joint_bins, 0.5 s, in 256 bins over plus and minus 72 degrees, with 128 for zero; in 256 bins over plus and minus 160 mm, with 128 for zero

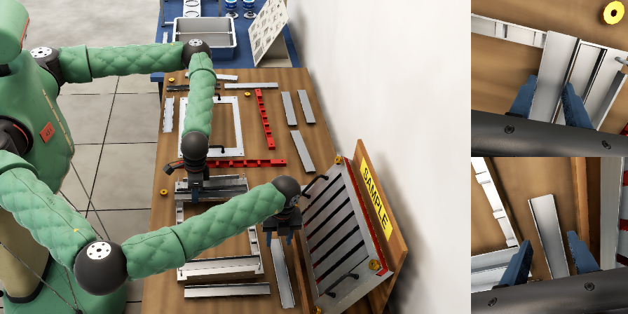R joints 95 48 -98 85 93 -86 121, 893 -352 59, 0 0 -100, 99 10 0, 48. L joints 91 15 -93 106 -88 87 -83, 633 -157 50, -4 0 -100, -11 99 0, 35. Torso joints 578. Base. Camera 746 -1233 1154, 1 75 -66, 100 0 2

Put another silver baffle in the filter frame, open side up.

128 128 128 128 128 128 128 112 128 128 128 128 128 128 128 62 127 128 128 128
